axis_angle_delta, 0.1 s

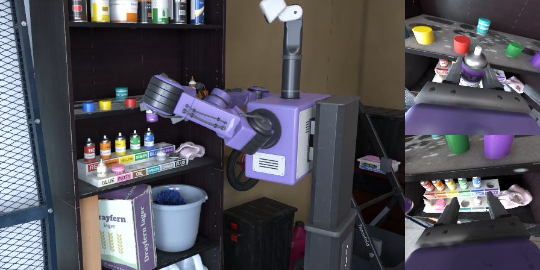R 523 -42 1093, 90 -9 -44, -10 -99 0, 64. L 562 106 1159, 94 -24 -24, -25 -97 0, 45. Base. Camera -499 1412 1422, 52 -83 -22, -85 -53 0

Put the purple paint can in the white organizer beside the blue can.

right position: -2.2 -4.1 3.5; rotation: 0.07 0.50 -0.86 4.7
left position: -0.8 -4.5 -4.8; rotation: -0.20 -0.59 -0.78 3.1; gripper: 3.5
